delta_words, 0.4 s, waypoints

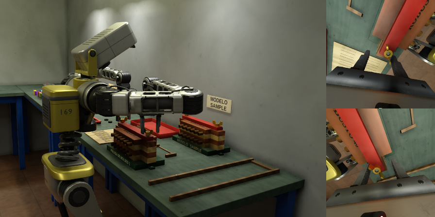R -46 380 1401, 0 100 0, 93 0 37, 60. L -192 381 1632, 0 100 0, -72 0 -69, 60. Base. Camera 1400, 1 19 98, 100 -3 0

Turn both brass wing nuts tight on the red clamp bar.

R right 26 away 24 ccw 6 L right 23 away 27 ccw 3 close 1 B500500500
